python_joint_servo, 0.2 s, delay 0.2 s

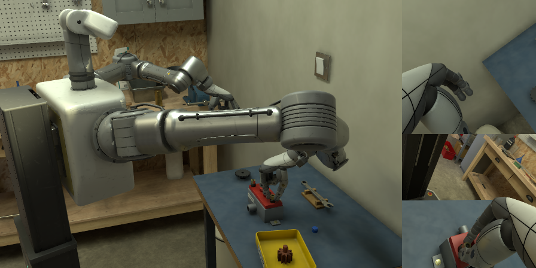R joints 87 79 -111 101 -38 58 75, 484 -278 84, 0 -2 -100, -41 91 -1, 0, tips 17 39 134, 17 62 135, 7 48 68, -11 46 61. L joints 73 62 -68 130 55 -74 71, 603 128 182, 0 0 -100, -95 31 0, 69, tips 12 -8 134, 25 -93 136, 7 -93 135, -11 -43 71. Torso joints 706. Base. Camera -232 -1016 692, 50 78 -37, 83 -55 -4
right.servo_j([1.511, 1.373, -1.944, 1.769, -0.664, 1.012, 1.314])
right.gripper.move(0.000)
right.move_thumb(0.017, 0.039, 0.134)
right.move_index(0.017, 0.062, 0.135)
right.move_middle(0.007, 0.048, 0.068)
right.move_ring(-0.011, 0.046, 0.061)
left.servo_j([1.276, 1.083, -1.185, 2.270, 0.954, -1.284, 1.232])
left.gripper.move(0.069)
left.move_thumb(0.012, -0.008, 0.134)
left.move_index(0.025, -0.093, 0.136)
left.move_middle(0.007, -0.093, 0.135)
left.move_ring(-0.011, -0.043, 0.071)
torso.move(0.706)
base.move(0.000, 0.000, 0.000)

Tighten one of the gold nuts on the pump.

right.servo_j([1.501, 1.353, -1.925, 1.742, -0.665, 1.075, 1.243])
right.gripper.move(0.002)
right.move_thumb(0.017, 0.038, 0.134)
right.move_index(0.017, 0.063, 0.135)
right.move_middle(0.007, 0.048, 0.069)
right.move_ring(-0.011, 0.045, 0.061)
left.servo_j([1.276, 1.083, -1.185, 2.266, 0.956, -1.283, 1.229])
left.move_thumb(0.011, -0.009, 0.134)
left.move_middle(0.007, -0.093, 0.136)
